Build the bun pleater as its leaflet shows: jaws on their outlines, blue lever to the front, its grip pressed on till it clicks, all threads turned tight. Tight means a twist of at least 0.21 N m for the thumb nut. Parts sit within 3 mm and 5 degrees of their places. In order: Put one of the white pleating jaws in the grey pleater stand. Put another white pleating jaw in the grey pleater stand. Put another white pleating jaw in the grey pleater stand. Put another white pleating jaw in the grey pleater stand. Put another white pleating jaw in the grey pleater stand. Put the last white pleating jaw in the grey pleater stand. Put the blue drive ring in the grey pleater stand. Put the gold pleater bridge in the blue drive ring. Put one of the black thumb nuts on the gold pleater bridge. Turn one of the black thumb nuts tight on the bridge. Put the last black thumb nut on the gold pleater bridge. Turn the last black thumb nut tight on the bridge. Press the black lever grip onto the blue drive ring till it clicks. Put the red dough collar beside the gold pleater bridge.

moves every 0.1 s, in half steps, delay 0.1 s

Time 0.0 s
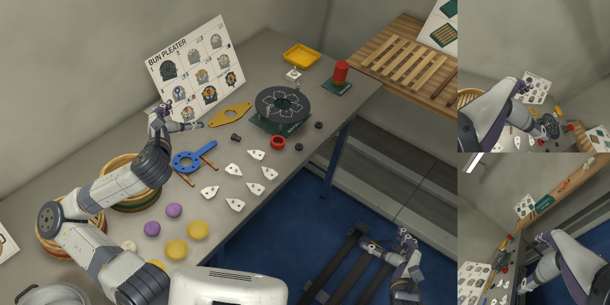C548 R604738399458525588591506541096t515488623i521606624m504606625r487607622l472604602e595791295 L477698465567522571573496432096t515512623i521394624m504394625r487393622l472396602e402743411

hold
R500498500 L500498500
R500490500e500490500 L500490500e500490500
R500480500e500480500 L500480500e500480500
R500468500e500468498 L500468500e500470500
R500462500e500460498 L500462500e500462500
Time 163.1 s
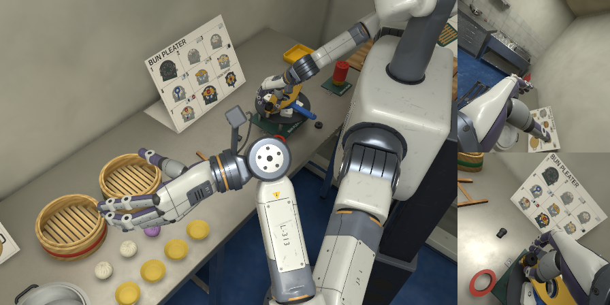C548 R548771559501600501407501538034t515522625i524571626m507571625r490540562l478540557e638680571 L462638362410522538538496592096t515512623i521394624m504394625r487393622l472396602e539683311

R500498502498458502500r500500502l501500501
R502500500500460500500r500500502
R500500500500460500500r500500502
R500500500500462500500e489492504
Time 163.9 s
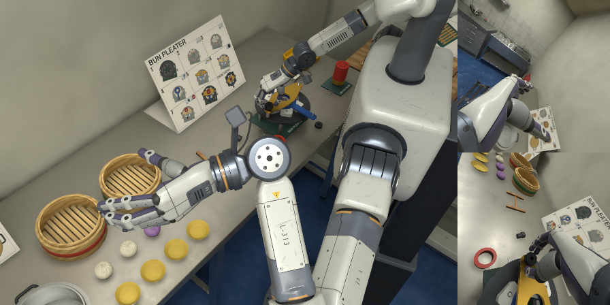C548 R548771559500600500403500477034t515522625i524571626m507571625r490540566l479539560e635672573 L462638362410522538538496592096t515512623i521394624m504394625r487393622l472396602e538682311

R500500498500462500500
R500500498500454500500
R500500498498436500500
R498498500498416500500e465540502
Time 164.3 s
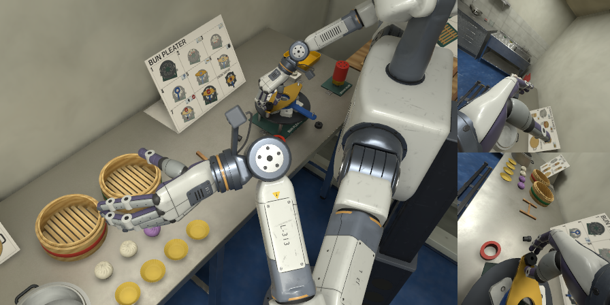C548 R548771559500600501413500451034t515522625i524571626m507571625r490540566l479539560e634675573 L462638362410522538538496592096t515512623i521394624m504394625r487393622l472396602e538682311

R498498500500400500500
R498500500500388500500
R500502500500384500500
R502500500500384498500
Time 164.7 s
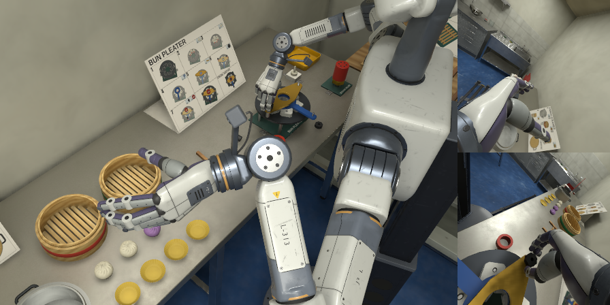C548 R548771559500600500462500407034t515522625i524571626m507571625r490540566l479539560e625685573 L463638362410522538538496592096t515512623i521394624m504394625r487393622l472396602e538682311

R502500500502384498500
R502502500502384498500e416528491
R500502502502386498500
R499500504502388498500t500505500i500496500m500497500
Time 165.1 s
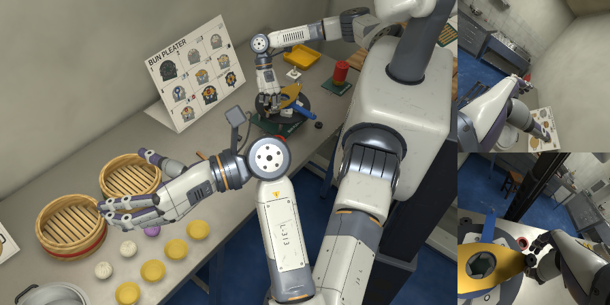C548 R548771558499600499542499409034t515522625i524571626m507571625r490540566l479539560e609694571 L462638362410522538538496592096t515512623i521394624m504394625r487393622l472396602e538682311

R500500502502418498500t500506500i500494500m500495500
R500500502502456498500t500506500i500494500m500495500
Rt500500499i500494500m500495500
R502502500502496500500i500494500m500495500
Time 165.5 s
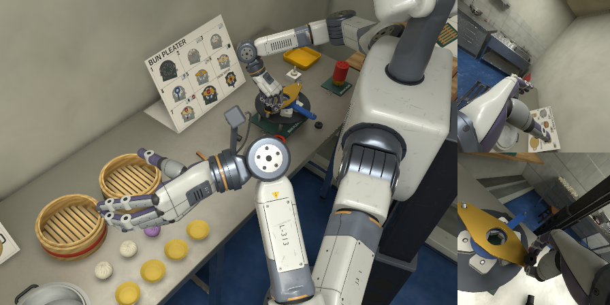C548 R548770559500600499585499447026t515525625i524566626m507567625r490540566l479539560e600696570 L462638362410522538538496592096t515512623i521394624m504394625r487393622l472396602e538682311

Ri500499499m500495500
Ri500500499m500495500
Rt500503499i500497499m500499499
Rt501509498i499494499m500498498r500500498l500501498
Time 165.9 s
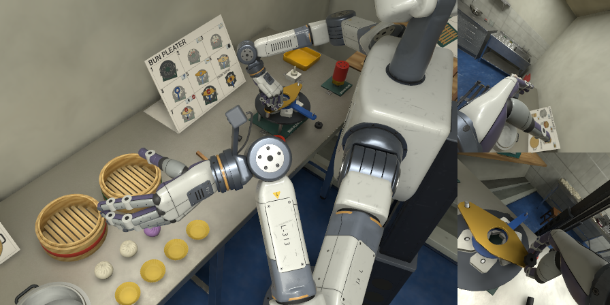C548 R548771559500600500586500448025t515523624i524564625m507563626r490540566l479539560e600696570 L463638362410521538538496592096t515512623i521394624m504394625r487393622l472396602e538682311

Rt501512498i499492499m499496498r500500497l501500497
R500500502t501511498
R498500502r500500497l501500497
Rr500500497
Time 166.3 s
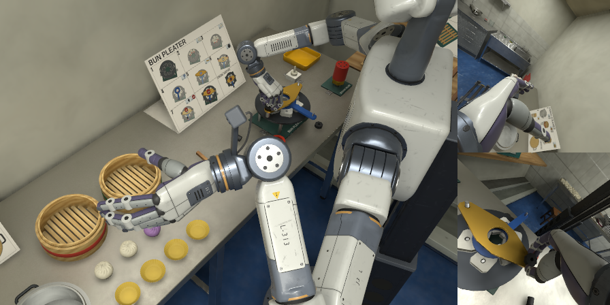C548 R548771559500600500586500448022t515525624i524563626m506563625r490540564l479539557e600696570 L462638362410522538538496592096t515512623i521394624m504394625r487393622l472396602e538682311

Ri499493498m500495498l500500497
Rt501511498i499492498r500500497l500500498
Rt501513497i499491497m500494497l500500498
R500500502500516500500r500501497l500501498
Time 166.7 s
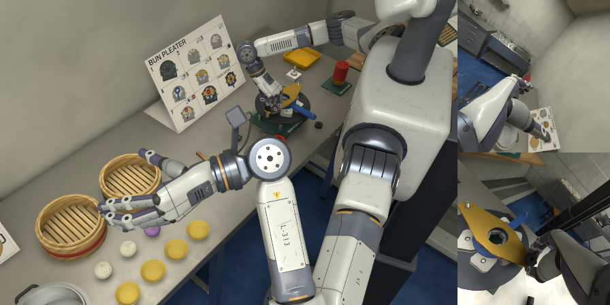C548 R548771559500600500586500448022t515526624i524563626m506563625r491540560l479539554e600696570 L463638362410522538538496592096t515512623i521394624m504394625r487393622l472396602e538682311

R500500502500554500500l500501498
R500502502500590500500t502513497i498491497
R500502502500606500500t503513497r499501498l500501499e557482510
R500500502500608500500
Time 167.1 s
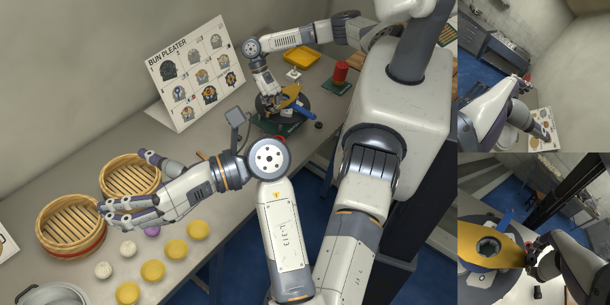C548 R548771559500600500556500417021t513526624i524562626m506563625r491541558l479540552e604696570 L462638361410522538538496592096t515512623i521394624m504394625r487393622l472396602e538682311

R498500502500608500500
R498500502500608502500t504513497r500502499l500501499
R500500502500610502500
R500500502500608502500
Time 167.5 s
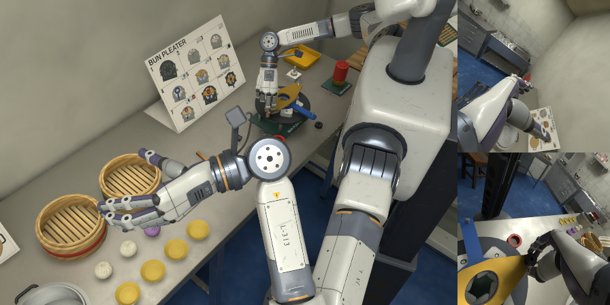C548 R548771559500600500484500401021t514526624i524563626m506563625r490542556l478541551e618690572 L462638362410522538538496592096t515512623i521394624m504394625r487393622l472396602e539683311

R500500502500608500500
R500500502500600500500
R502500502500580502500
R502500502502560502500
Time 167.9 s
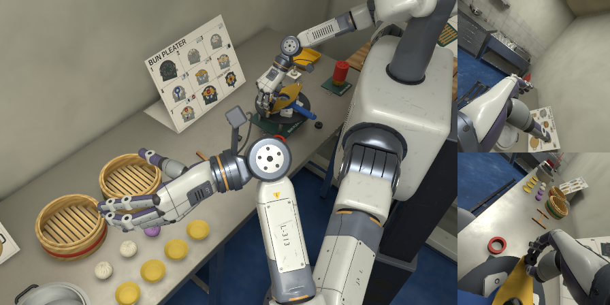C548 R547771559501600500423501437022t515526624i524563626m506562625r490543556l478542551e631680573 L463638361410521538538496592096t515512623i521394624m504394625r487393622l472396602e539683311

R502502502502552500500
R502502502500550500500
R502500500500546500500
R502500500500540500500
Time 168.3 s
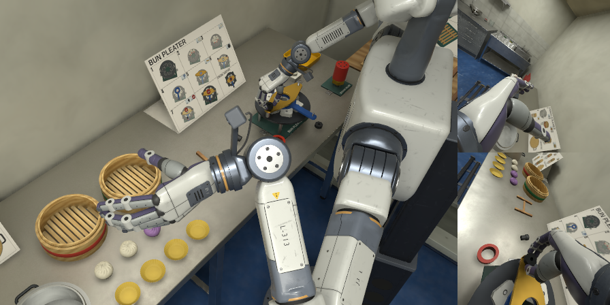C548 R547771559500600500405500469021t515526624i524563626m506562625r490543556l478542551e634674573 L462638361410522538538496592096t515512623i521394624m504394625r487393622l472396602e539682311

R502502500500536500500
R502500500500536500500t502513497i498489497m500495499
R502500500500536500500
R502502500500540500500
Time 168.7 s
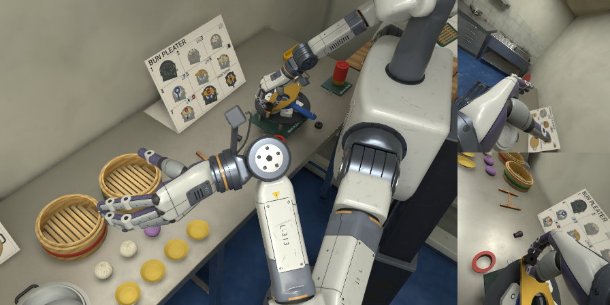C548 R548771559500600500400500494021t515526624i524563626m506563625r490543556l478542551e636672573 L462638362410522538538496592096t515512623i521394624m504394625r487393622l472396602e539682311

R502502500500550500500
R502502500500560500500
R500502500500566500500
R500502500500580500500
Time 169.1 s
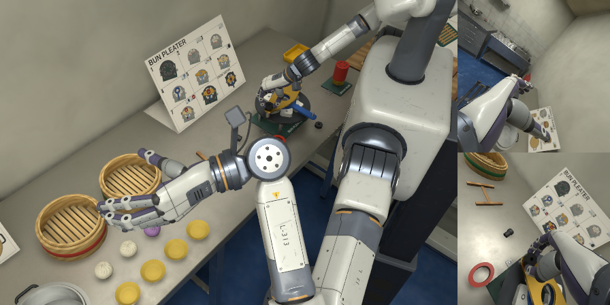C548 R548771559500600500405500530021t514526624i524562626m506563625r490543556l478542551e636674572 L462638362410522538538496592096t515512623i521394624m504394625r487393622l472396602e539682311

R500502500500596500500e481568491
R502500500500606500500
R500500500500608498500
R500502500500608498500
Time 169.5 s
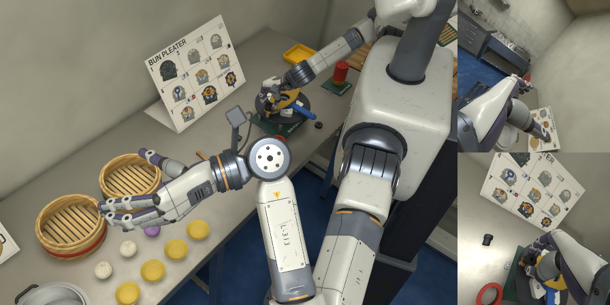C548 R548771559499600500444500583021t515526624i524562626m506562625r490543556l478542551e633687571 L463638362410522538538496592096t515512623i521394624m504394625r487393622l472396602e539682311

R500502500500608498500
R500502498500608498500e434598458
R500502498498606498500
R498500498498574498500
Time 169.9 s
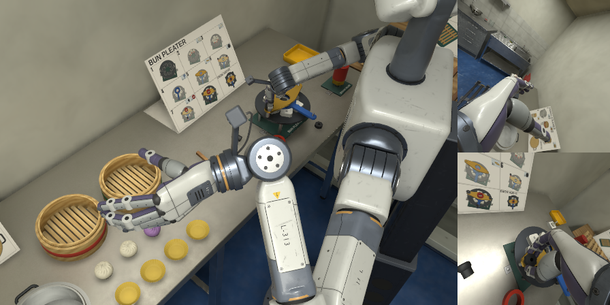C548 R548771559499600500517500599021t514525624i524561626m506562625r490543556l478542551e623708563 L463638361410522538538496592096t515512623i521394624m504394625r487393622l472396602e539682311

R498500498498534498500t503512497i498492497m500497499
R498500498498504498500t502505499i499497499m500499499
R498500498500490498500t500499500i500501500m500501500
R498502500500456500500t500497500i500502500m500502500
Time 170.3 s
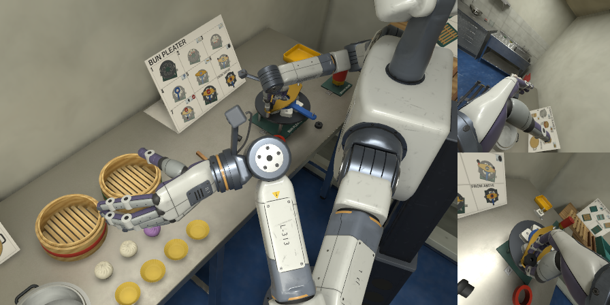C548 R548771559500600500538500592023t514525624i524562626m506563625r490543556l478542551e617715559 L463638362410522538538496592096t515512623i521394624m504394625r487393622l472396602e538682311

R498502500500416500500t500495500i500504500m500504500
R500500500500392500500t501494500i500510500m500509500r500498504l500499503
R500498498500386500500t501497500i500509500m500509500
R500498500498384500500t501501500i500505500m500505500r500498507l501498506
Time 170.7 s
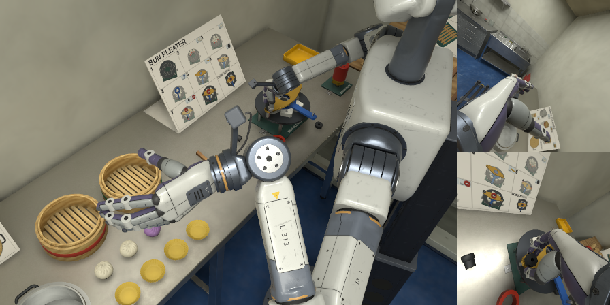C548 R548771559500600501481499598034t514520624i524569626m506569625r490542558l478541552e625705565 L462638362410522538538496592096t515512623i521394624m504394625r487393622l472396602e539683311

R500500498498384500500l500499503
R500500498498384500500m500499500l500500503
R500500500498386502500t500501500i500499500r500500502l500500502
R500500500498408502500t500501500r500500502
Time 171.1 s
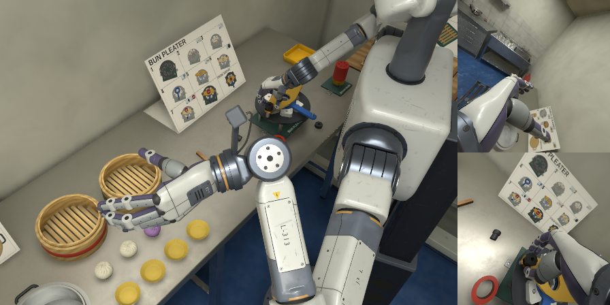C548 R548771559501600500415501553036t515521624i524572626m506572625r490541563l478540557e635683571 L463638362410521538538496592096t515512623i521394624m504394625r487393622l472396602e539683311

R500498502500438502500r500500502
R500500502500456502500r500500502l500500501e495476505
R500500502500460502500
R498498502498462500500
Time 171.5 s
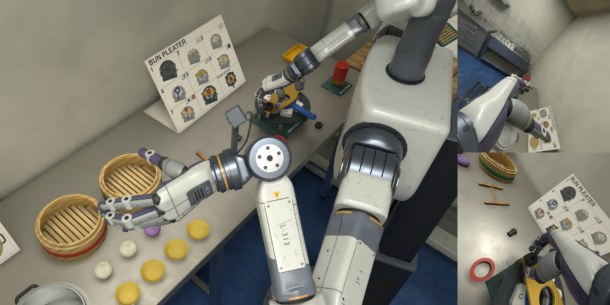C548 R548771559500600500401500511034t515522624i524571626m506572625r490541566l478540558e636673573 L463638362410522538538496592096t515512623i521394624m504394625r487393622l472396602e539682311

R502500500498462500500
R500500502500462500500l501499501
R500500500500464500500
R500500500500464500500
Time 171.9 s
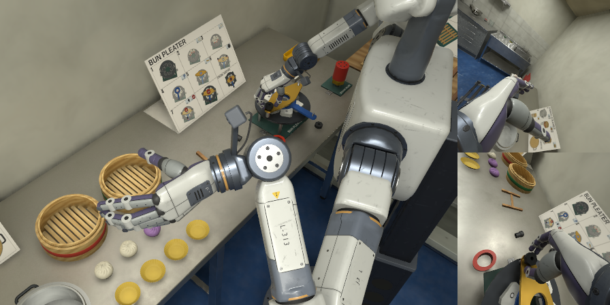C548 R548771559500600500401500484034t515522624i524571626m506572625r490541566l478539559e635672573 L462638362410522538538496592096t515512623i521394624m504394625r487393622l472396602e539682311

R500500500500464500500
R500500498500464500500
R498500498500466500500
R500500498500456500500
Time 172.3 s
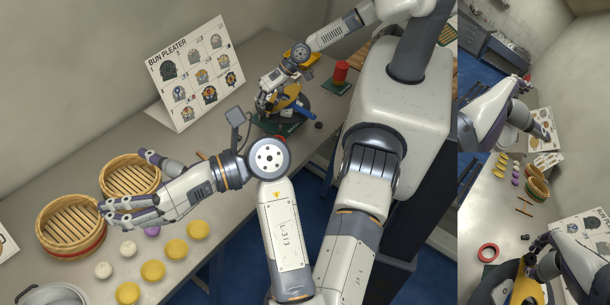C548 R548771559500600500408501460034t515522624i524571626m506572625r490541566l479539560e634673574 L462638362410522538538496592096t515512623i521394624m504394625r487393622l472396602e539682311

R500500498500434500500e475522504
R500500500500414500500
R498500500498398502500
R500500500498390500500
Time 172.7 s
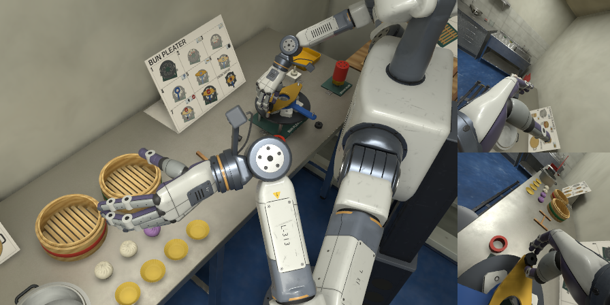C548 R548771559500600500438500422034t515522624i524571626m506572625r490541566l479539560e629677574 L463638362410522538538496592096t515512623i521394624m504394625r487393622l472396602e538682311

R500500500500386500500
R500500500502384498500e416542495
R500502500502384498500
R500500502502384498500
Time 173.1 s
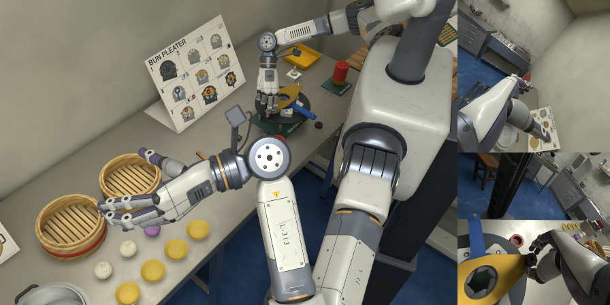C548 R548771559499600499514500401034t515522624i524571626m506572625r490541566l479539560e615688573 L462637362410522538538496592096t515512623i521394624m504394625r487393622l472396602e538682311

R502502502502384498500e422514492
R502500502502390498500t500504500i500494500m500495500
R500500502502422498500t500505500i500493500
R500500500502460498500i500493499m500495500
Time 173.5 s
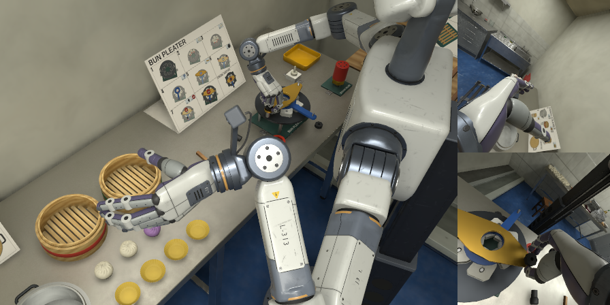C548 R548771559499600499579500439030t515524624i524569626m506569625r490541566l479539560e600691572 L462638362410522538538496592096t515512623i521394624m504394625r487393622l472396602e538682311

R502502502t500501500i500493499m500495500
Rt500499500i500498500m500495500
Rm500495500
Rt500503499i499499499m500499499
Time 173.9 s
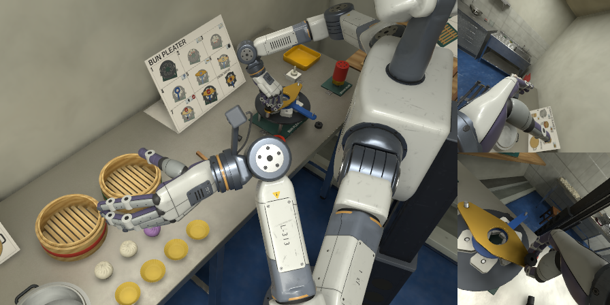C548 R548771559500600500585500447025t515524625i524564626m506564626r490541566l479539560e598691571 L463638362410521538538496592096t515512623i521394624m504394625r487393622l472396602e538682311

Rt501510498i499496498m500498498r500500498l500500499
R498500502500518500500t501511498i499495499m500497498r500500497l501500497
R498500500500558500500t501511498i499495499m500496498
R500500500500592500500t501509498i499494499m500495498r500500497
R500500500500606500500m500494498r500500497l501500497e559484510
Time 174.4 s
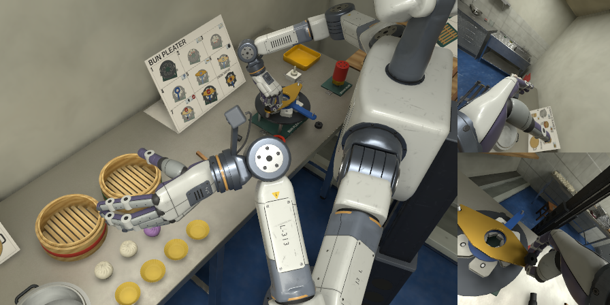C548 R548771559500600500575500433022t515527624i524564626m506565625r490541564l479539557e600691572 L462638362410522538538496592096t515512623i521394624m504394625r487393622l472396602e538682311

R500500500500606500500t501510498
R500500500500608502500t501512497i499493498m500494498r500500497
R498500500500608502500t502513497m500493498r500500497l500500498
R498500502500608502500l500500498
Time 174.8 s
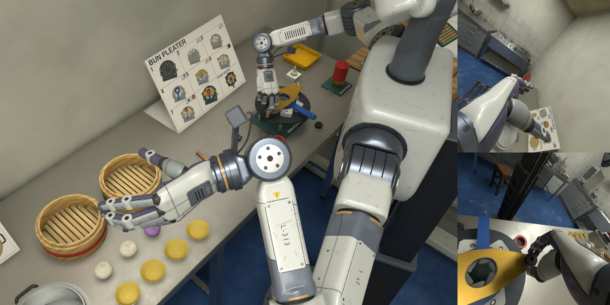C548 R548771559501600500509500400022t515527624i524563625m506564625r490540561l480539555e613688573 L463638362410522538538496592096t515512623i521394624m504394625r487393622l472396602e538683311

R498500502500606502500r500501497l500501498
R500500502500608500500
R500500502500596500500
R500500502502572502500r499501499l500501499
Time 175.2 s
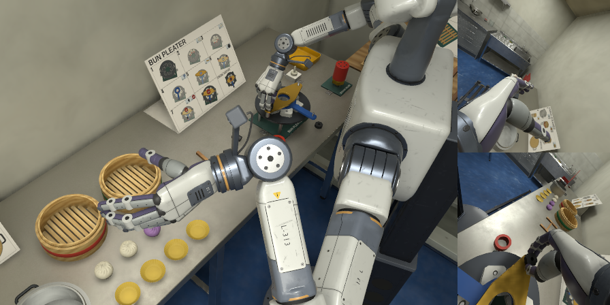C548 R548771559501600500437500422022t515527624i524563625m507564625r491541557l479540552e628679574 L463637361410521538538496592096t515512623i521394624m504394625r487393622l472396602e538683311

R500502502502554502500
R500502502500546500500
R500500502500544500500m499493497r500501499l500501499
R500500502500542500500
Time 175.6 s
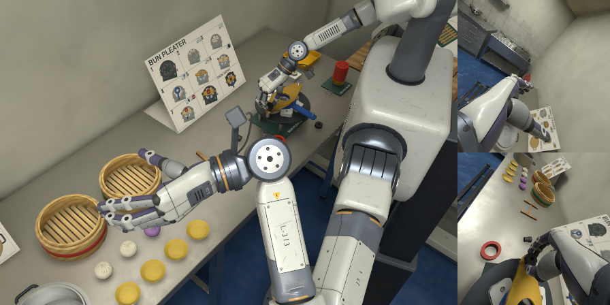C548 R548771559500600500410500457022t515527624i524563625m507564625r490542557l479541551e633673574 L463638361410521538538496592096t515512623i521394624m504394625r487393622l472396602e538682311

R500502502500538500500
R500500500500536500500
R502500500500534500500
R500502502500534500500
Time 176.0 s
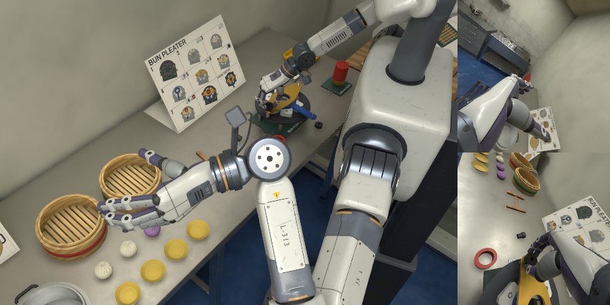C548 R548771559500600500401500483021t515527624i524563625m506564625r490542556l478542551e634672573 L463638361410522538538496592096t515512623i521394624m504394625r487393622l472396602e538682311

R500500502500536500500
R500500500500542500500
R500502502500554500500
R500500502500564500500
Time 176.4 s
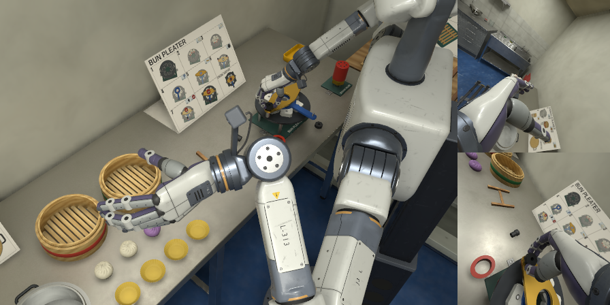C548 R548771559500600500400500509021t515527624i524563625m506564625r490542556l478542551e635672573 L462638361410522538538496592096t515512623i521394624m504394625r487393622l472396602e538682311

R500500502502576500500
R500500502502590500500e476548498
R500500502500602500500
R500500502500606500500
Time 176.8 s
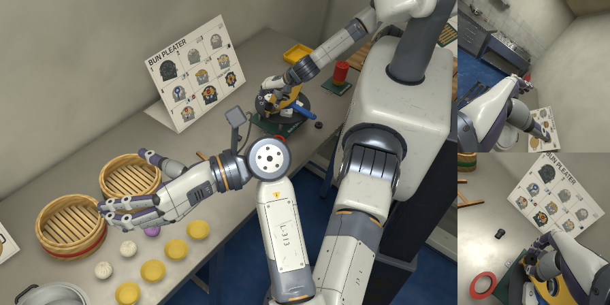C548 R548771559500600500418500558022t515527624i524563625m506564625r490542556l478542551e633678573 L463638361410522538538496592096t515512623i521394624m504394625r487393622l472396602e538682311

R502502502500608500500
R502500502500608498500
R500500502500610498500e433582476
R500502500500608498500
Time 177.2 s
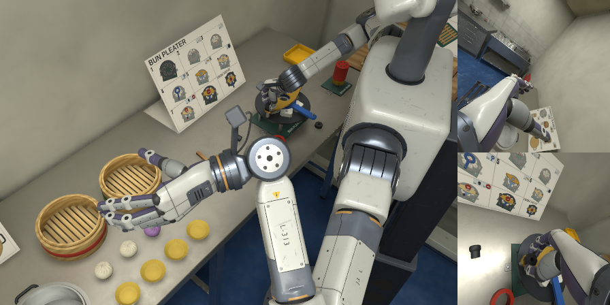C548 R548771559499600500480500598022t515526624i524563625m506563625r490542556l478542551e624695570 L462638362410522538538496592096t515512623i521394624m504394625r487393622l472396602e538682311

R500500500500592498500
R502500500498554498500
R500500500498518498500t501509498i499497499m500496499
R500500500500496498500t500501500i500499500m500499500
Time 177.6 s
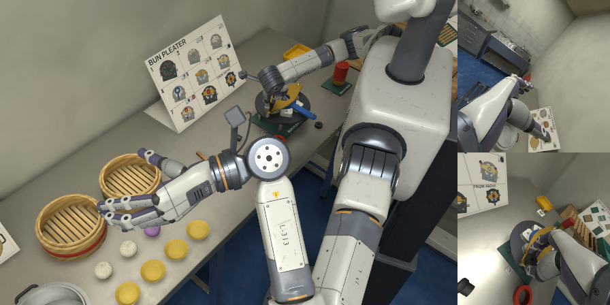C548 R548771559499600500540500592021t515526624i524562625m506564625r490542556l478542551e614707565 L462638362410522538538496592096t515512623i521394624m504394625r487393622l472396602e538682311

R500500500500476500500t500498500i500502500m500502500
R500500500500436500500t500496500i500504500m500504500
R500502500500402500500t500495500i500508500m500507500r500499502l500499501
R502500500500388500500r500497503l501497503
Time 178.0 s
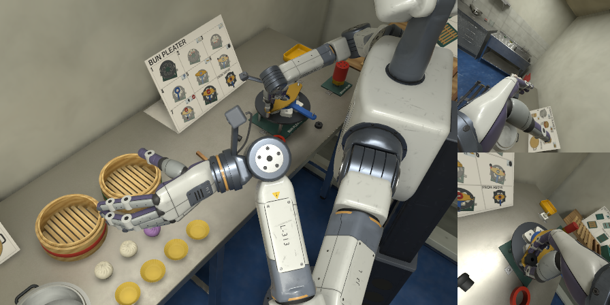C548 R548771559500600500521500598026t515524625i524564625m506566625r490542556l478542551e616704566 L462638362410522538538496592096t515512623i521394624m504394625r487393622l472396602e539682311

R502500498500384500500t500499500r500498506l500499504
R500500498500384500500t500501500l500499503
R500500498498384500500r500500503l500501504
R500500498498384502500r500500502l501499504
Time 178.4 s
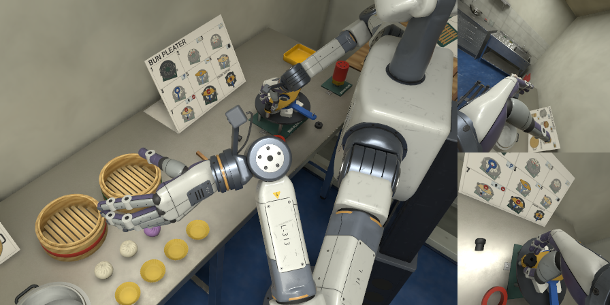C548 R548771559501600501445500583035t515521625i524571626m506571625r490540561l478540554e629687572 L463638362410521538538496592096t515512623i521394624m504394625r487393622l472396602e538683311

R500500498498394502500r500500502
R502500498498420502500r500500502l500499503
R500498500498446502500r500500502
R500498500500458502500r500500502
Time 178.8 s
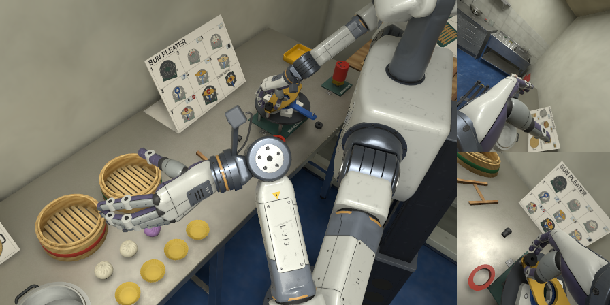C548 R548771559501600500404501527034t515522625i524571626m506571625r490540564l479539558e635674573 L462638362410522538538496592096t515512623i521394624m504394625r487393622l472396602e539683311

R498498502500460500500
R500500500500458500500
R500500502498460500500
R500500502500464500500
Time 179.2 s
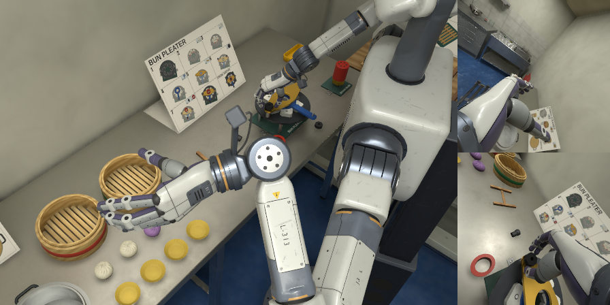C548 R548771559501600500400501498034t515522625i524571626m506571625r490540566l478539560e635672573 L462638362410522538538496592096t515512623i521394624m504394625r487393622l472396602e538682311

R500500500500466500500
R500500498500466500500
R500500500500466500500
R498500498500466502500
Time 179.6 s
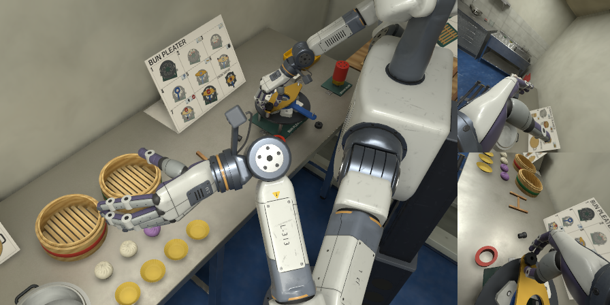C548 R548771559501600500404501473034t515522625i524571626m506571625r490540566l478539560e634672574 L462638362410522538538496592096t515512623i521394624m504394625r487393622l472396602e538682311

R500500498500464500500e485506503
R500502498500448500500
R498498500500428500500
R500500498498412500500
